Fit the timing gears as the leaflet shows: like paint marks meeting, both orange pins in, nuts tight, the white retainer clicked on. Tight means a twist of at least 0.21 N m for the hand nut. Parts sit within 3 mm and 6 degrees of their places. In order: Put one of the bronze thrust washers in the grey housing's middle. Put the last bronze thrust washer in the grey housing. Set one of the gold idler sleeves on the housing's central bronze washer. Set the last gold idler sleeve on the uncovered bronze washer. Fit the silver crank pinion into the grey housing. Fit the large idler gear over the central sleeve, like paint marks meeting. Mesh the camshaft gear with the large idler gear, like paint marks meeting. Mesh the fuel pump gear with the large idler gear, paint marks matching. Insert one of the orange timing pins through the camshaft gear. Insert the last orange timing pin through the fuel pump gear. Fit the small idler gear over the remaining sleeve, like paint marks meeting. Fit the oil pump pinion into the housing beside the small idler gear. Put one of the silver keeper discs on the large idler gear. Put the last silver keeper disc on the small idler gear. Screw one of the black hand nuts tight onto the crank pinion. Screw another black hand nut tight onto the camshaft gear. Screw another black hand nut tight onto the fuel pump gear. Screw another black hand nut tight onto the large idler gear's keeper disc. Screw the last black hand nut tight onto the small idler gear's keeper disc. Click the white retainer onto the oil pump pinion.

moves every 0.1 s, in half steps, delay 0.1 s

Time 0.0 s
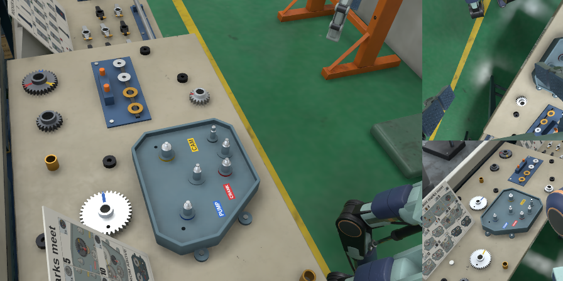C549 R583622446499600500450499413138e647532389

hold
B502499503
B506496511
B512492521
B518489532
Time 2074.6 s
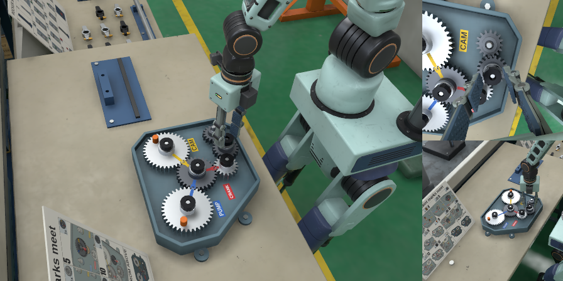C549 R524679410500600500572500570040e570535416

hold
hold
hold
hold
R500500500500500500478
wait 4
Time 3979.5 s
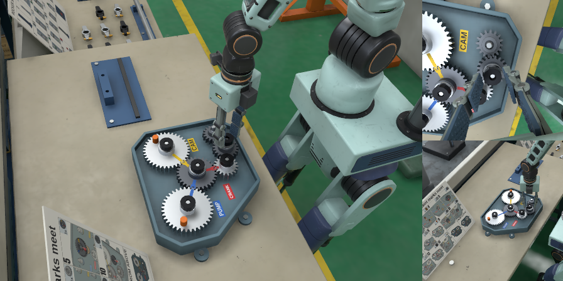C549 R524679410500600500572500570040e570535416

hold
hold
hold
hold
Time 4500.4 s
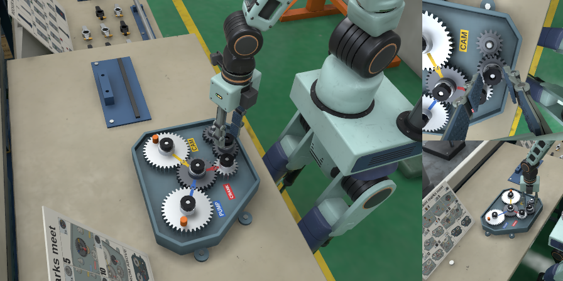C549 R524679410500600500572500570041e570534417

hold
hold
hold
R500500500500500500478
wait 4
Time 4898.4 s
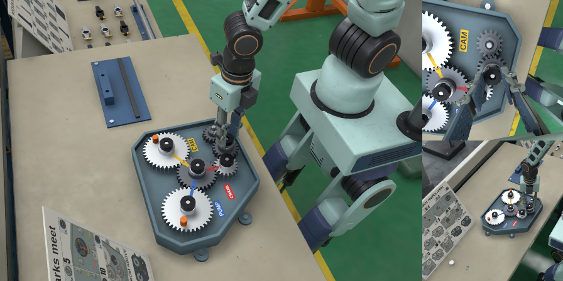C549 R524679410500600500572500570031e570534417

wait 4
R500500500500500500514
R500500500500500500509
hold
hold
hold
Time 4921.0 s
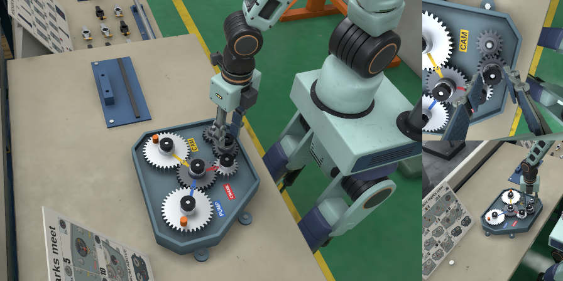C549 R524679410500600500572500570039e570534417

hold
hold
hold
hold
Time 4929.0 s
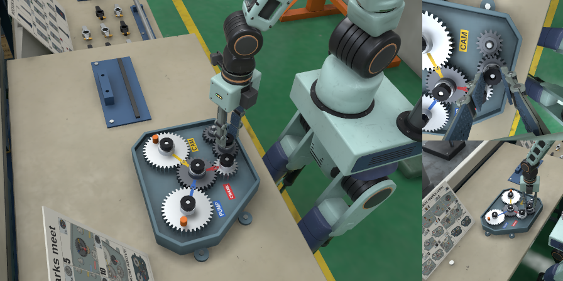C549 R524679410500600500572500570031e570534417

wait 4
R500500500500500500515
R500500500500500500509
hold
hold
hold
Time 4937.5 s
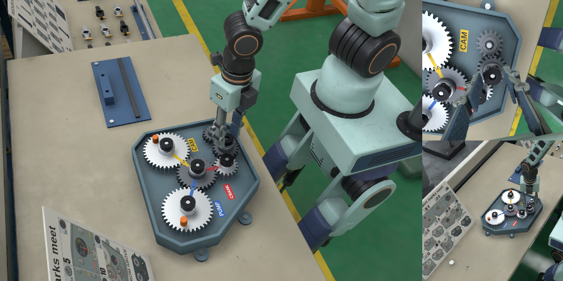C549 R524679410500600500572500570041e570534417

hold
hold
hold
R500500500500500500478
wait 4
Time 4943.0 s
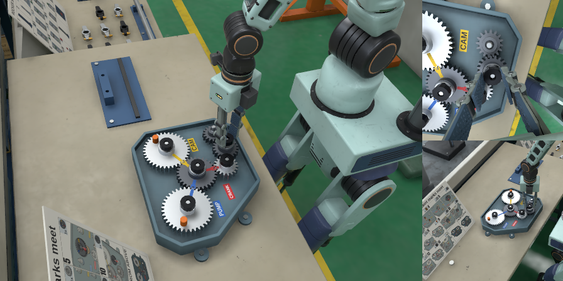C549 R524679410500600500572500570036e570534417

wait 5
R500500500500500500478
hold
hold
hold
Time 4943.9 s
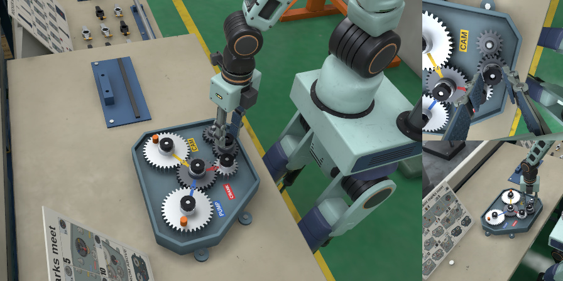C549 R524679410500600500572500570033e570534417

hold
hold
hold
hold
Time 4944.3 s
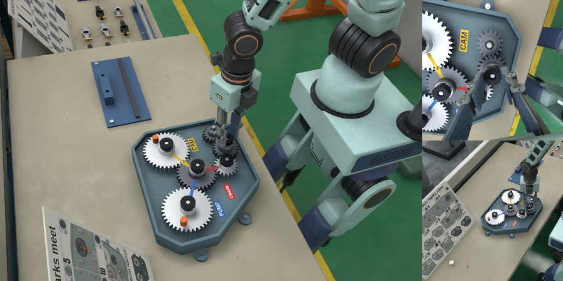C549 R524679410500600500572500570031e570534417

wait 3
R500500500500500500515
R500500500500500500509
hold
hold
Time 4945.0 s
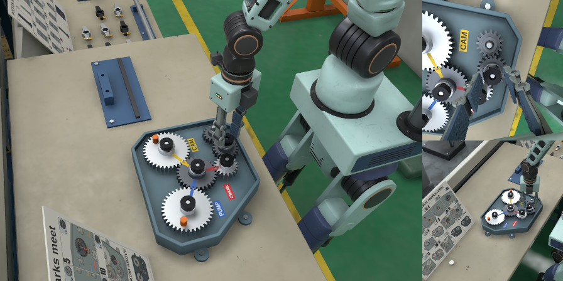C549 R524679410500600500572500570040e570534417

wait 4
R500500500500500500478
hold
hold
hold
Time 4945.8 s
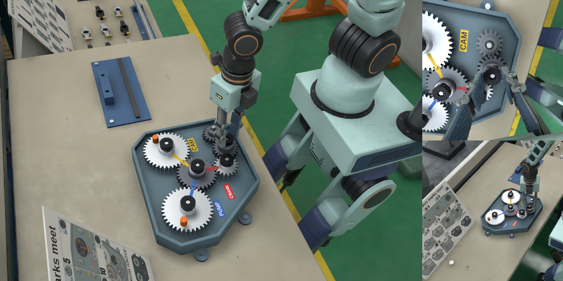C549 R524679410500600500572500570032e570534417

hold
hold
hold
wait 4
R500500500500500500514
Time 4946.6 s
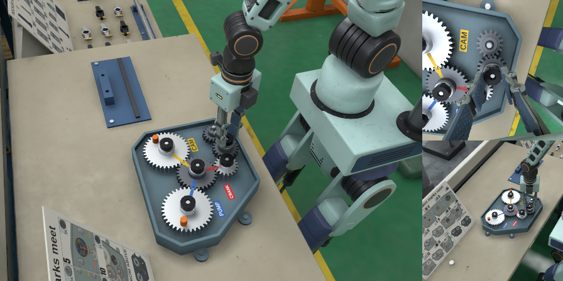C549 R524679410500600500572500570031e570534417

R500500500500500500509
hold
hold
hold
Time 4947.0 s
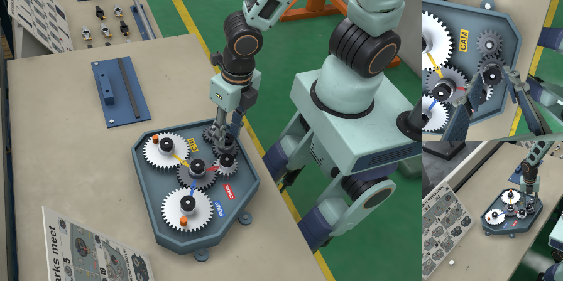C549 R524679410500600500572500570041e570534417

hold
hold
hold
R500500500500500500478
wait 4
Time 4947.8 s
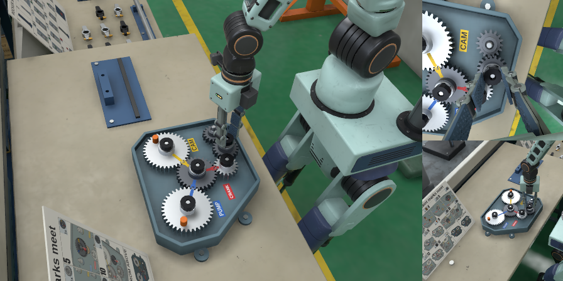C549 R524679410500600500572500570032e570534417

hold
hold
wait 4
R500500500500500500515
R500500500500500500509
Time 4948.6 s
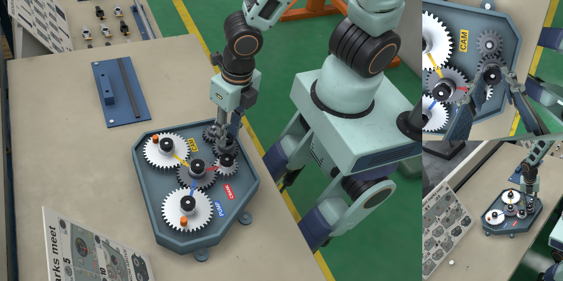C549 R524679410500600500572500570031e570534417

hold
hold
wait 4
R500500500500500500478
hold
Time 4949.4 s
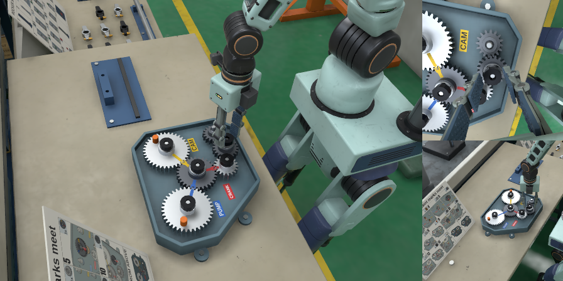C549 R524679410500600500572500570040e570534417

hold
hold
hold
hold
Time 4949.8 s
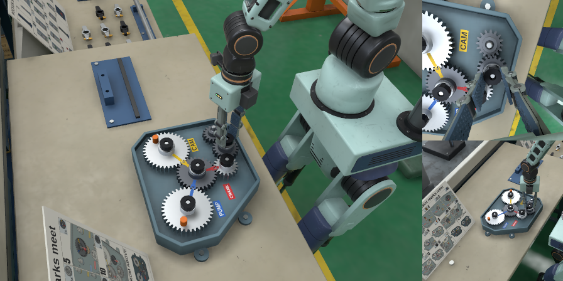C549 R524679410500600500572500570032e570534417

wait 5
R500500500500500500514
R500500500500500500509
hold
hold
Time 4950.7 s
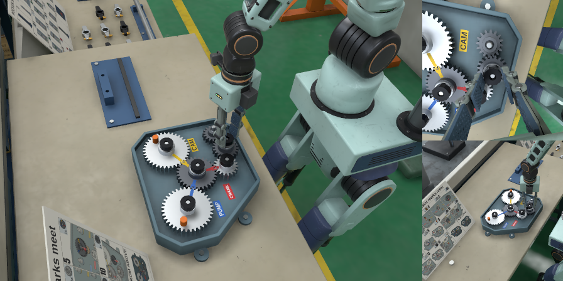C549 R524679410500600500572500570039e570534417

hold
hold
hold
hold
R500500500500500500478
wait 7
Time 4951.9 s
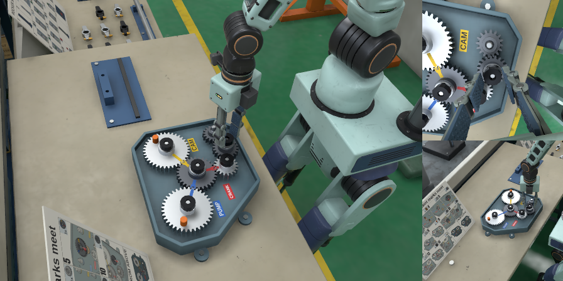C549 R524679410500600500572500570033e570534417

hold
hold
hold
hold
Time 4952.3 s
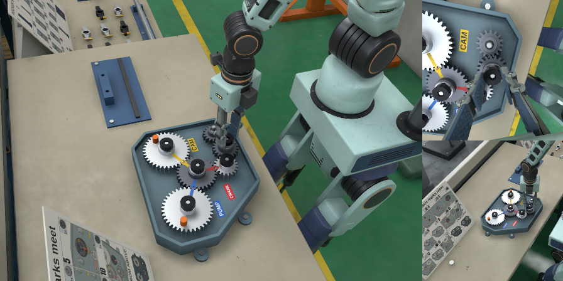C549 R524679410500600500572500570031e570534417

hold
hold
hold
R500500500500500500514
R500500500500500500509
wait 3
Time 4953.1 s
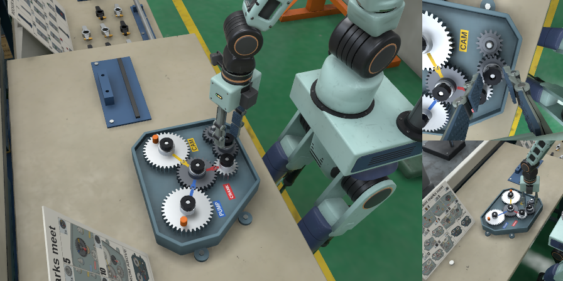C549 R524679410500600500572500570040e570534417

hold
hold
hold
R500500500500500500478
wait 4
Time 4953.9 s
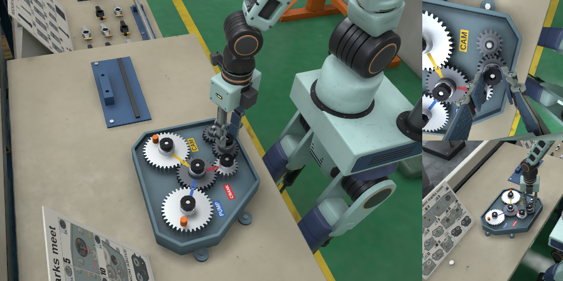C549 R524679410500600500572500570032e570534417

hold
hold
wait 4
R500500500500500500515
R500500500500500500509
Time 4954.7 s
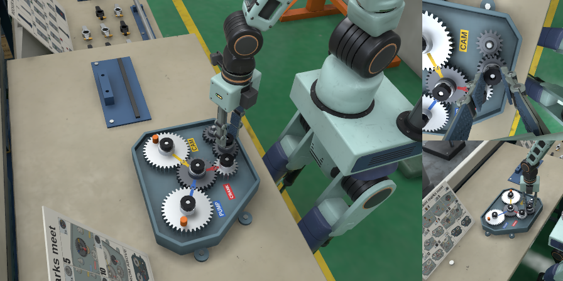C549 R524679410500600500572500570031e570534417

hold
hold
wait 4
R500500500500500500478
hold
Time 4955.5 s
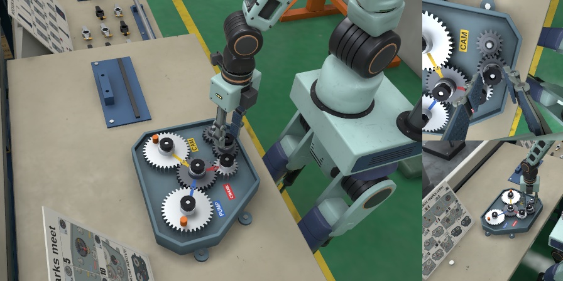C549 R524679410500600500572500570041e570534417

hold
hold
hold
hold
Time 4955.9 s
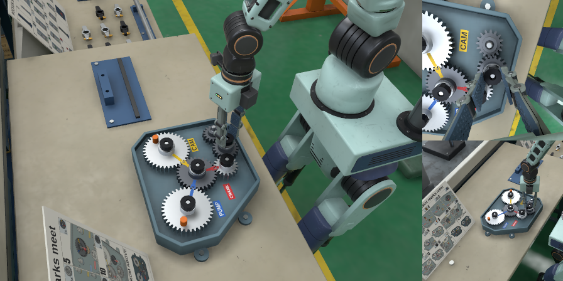C549 R524679410500600500572500570032e570534417

hold
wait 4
R500500500500500500515
R500500500500500500509
hold
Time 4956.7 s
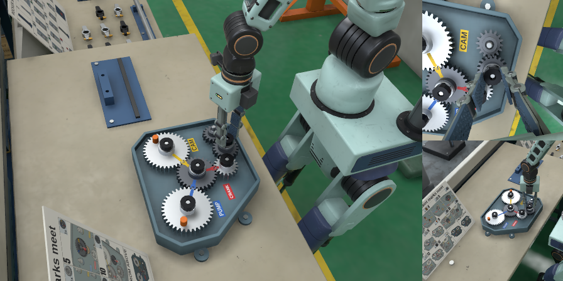C549 R524679410500600500572500570034e570534417

hold
hold
hold
hold
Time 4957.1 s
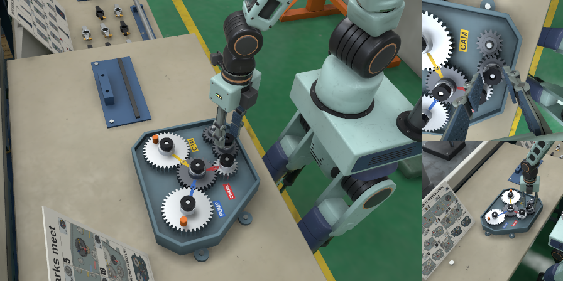C549 R524679410500600500572500570041e570534417

hold
hold
hold
R500500500500500500478
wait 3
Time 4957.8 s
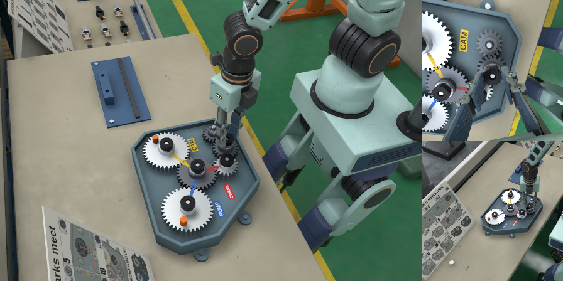C549 R524679410500600500572500570032e570534417

hold
hold
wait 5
R500500500500500500514
R500500500500500500509
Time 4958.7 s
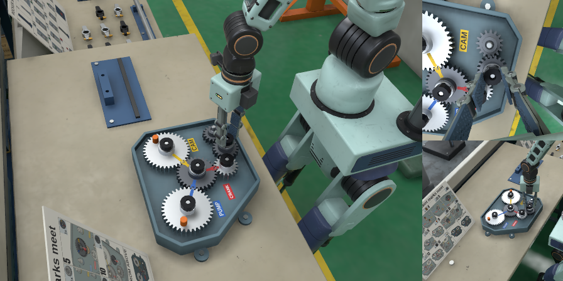C549 R524679410500600500572500570031e570534417

hold
hold
hold
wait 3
R500500500500500500478
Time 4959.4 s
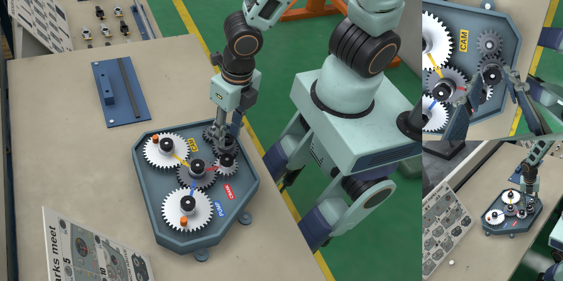C549 R524679410500600500572500570041e570534417

hold
hold
hold
hold
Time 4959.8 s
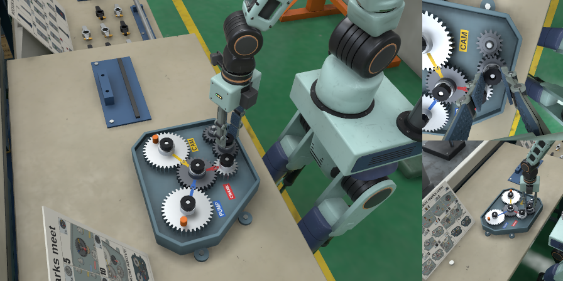C549 R524679410500600500572500570032e570534417

hold
hold
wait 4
R500500500500500500514
R500500500500500500509
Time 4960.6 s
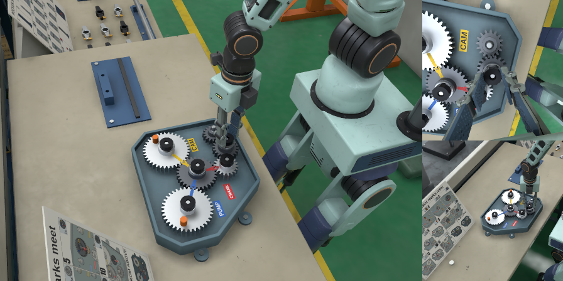C549 R524679410500600500572500570031e570534417

hold
hold
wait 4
R500500500500500500478
hold
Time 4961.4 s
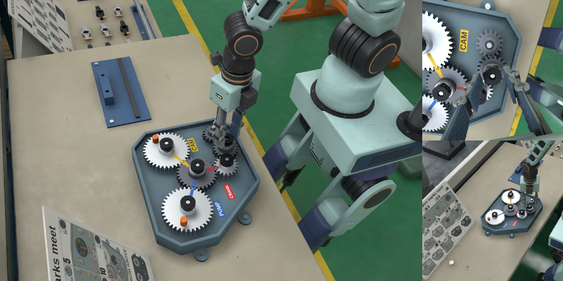C549 R524679410500600500572500570040e570534417

hold
hold
hold
hold
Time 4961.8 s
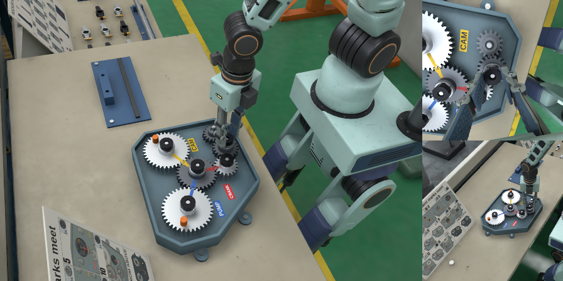C549 R524679410500600500572500570032e570534417

hold
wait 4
R500500500500500500515
R500500500500500500509
hold
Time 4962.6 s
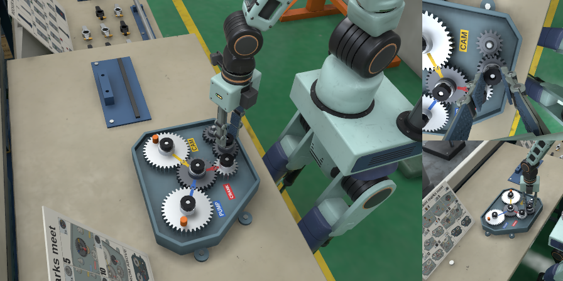C549 R524679410500600500572500570032e570534417

hold
hold
hold
hold
hold
R500500500500500500478
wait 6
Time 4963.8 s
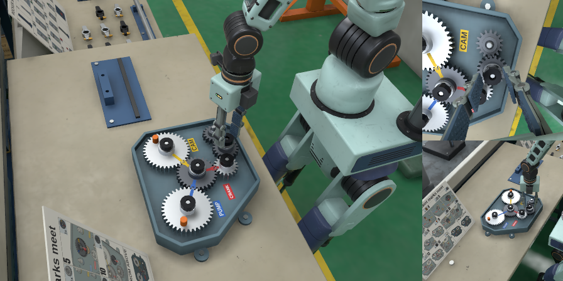C549 R524679410500600500572500570039e570534417

hold
hold
hold
hold
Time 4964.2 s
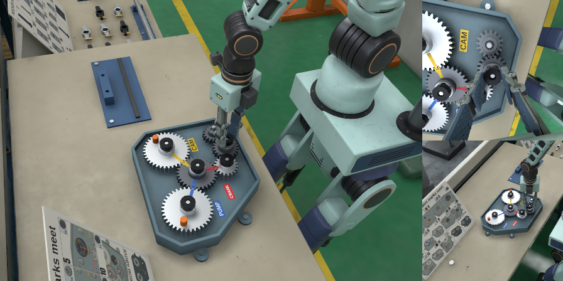C549 R524679410500600500572500570031e570534417

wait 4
R500500500500500500515
R500500500500500500509
hold
hold
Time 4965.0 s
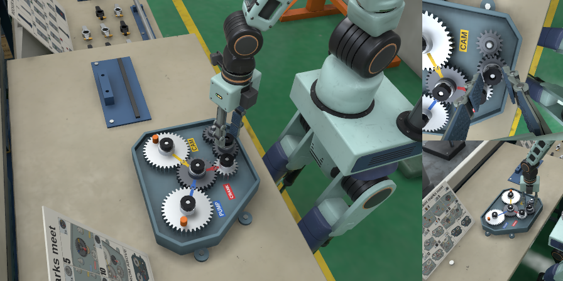C549 R524679410500600500572500570044e570534417

hold
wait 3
R500500500500500500478
hold
hold
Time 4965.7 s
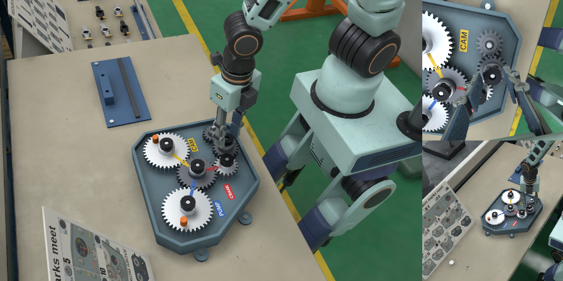C549 R524679410500600500572500570038e570534417

hold
hold
hold
hold
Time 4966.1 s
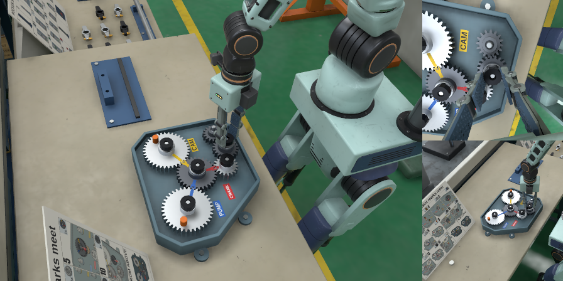C549 R524679410500600500572500570031e570534417

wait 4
R500500500500500500515
R500500500500500500509
hold
hold
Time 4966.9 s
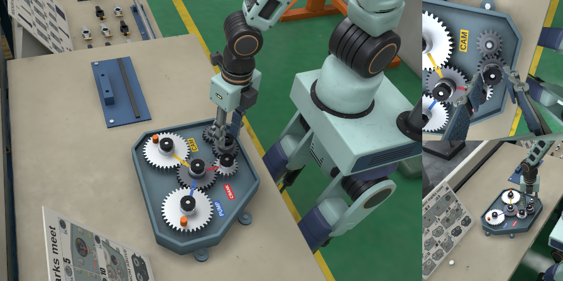C549 R524679410500600500572500570041e570534417

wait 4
R500500500500500500478
hold
hold
hold
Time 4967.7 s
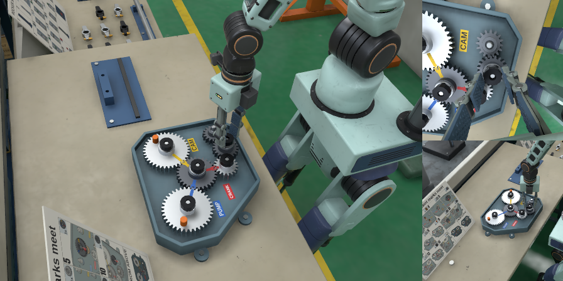C549 R524679410500600500572500570033e570534417

hold
hold
hold
hold
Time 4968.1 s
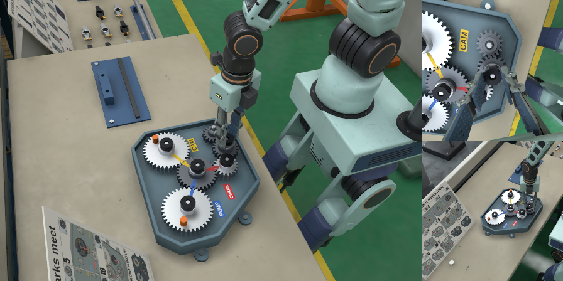C549 R524679410500600500572500570031e570534417

hold
hold
hold
R500500500500500500514
R500500500500500500509
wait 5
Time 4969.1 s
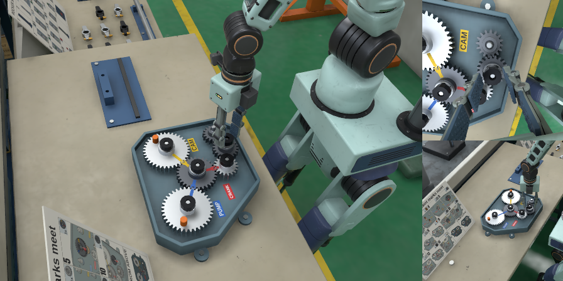C549 R524679410500600500572500570041e570534417

hold
hold
hold
R500500500500500500478
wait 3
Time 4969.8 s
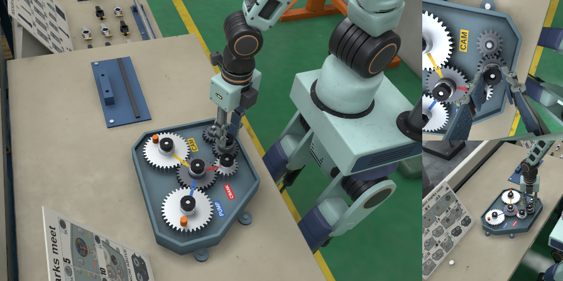C549 R524679410500600500572500570032e570534417

hold
hold
hold
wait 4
R500500500500500500514
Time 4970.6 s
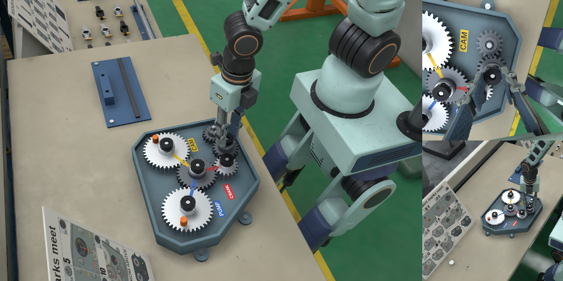C549 R524679410500600500572500570031e570534417

R500500500500500500509
hold
hold
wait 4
R500500500500500500478
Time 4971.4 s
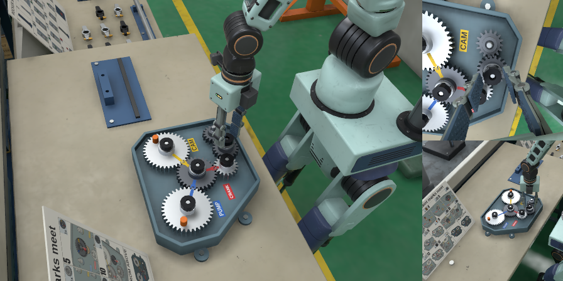C549 R524679410500600500572500570041e570534417

hold
hold
hold
hold
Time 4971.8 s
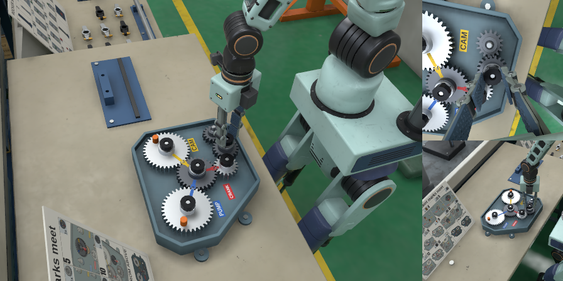C549 R524679410500600500572500570032e570534417

hold
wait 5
R500500500500500500514
R500500500500500500509
hold
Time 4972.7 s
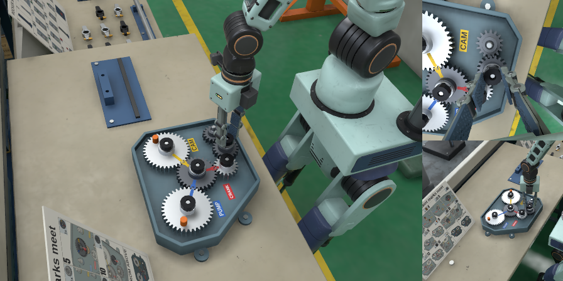C549 R524679410500600500572500570032e570534417

hold
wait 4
R500500500500500500478
hold
hold
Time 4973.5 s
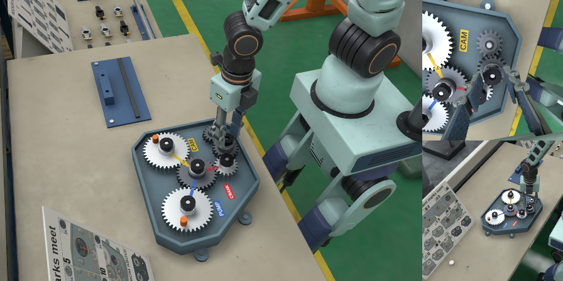C549 R524679410500600500572500570037e570534417

hold
hold
hold
hold
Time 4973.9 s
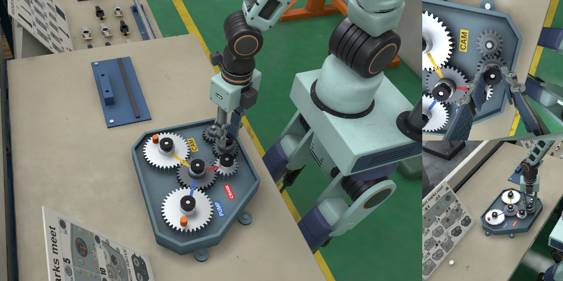C549 R524679410500600500572500570031e570534417

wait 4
R500500500500500500515
R500500500500500500509
hold
hold
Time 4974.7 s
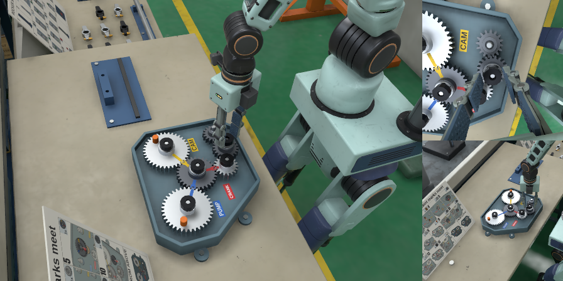C549 R524679410500600500572500570042e570534417

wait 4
R500500500500500500478
hold
hold
hold
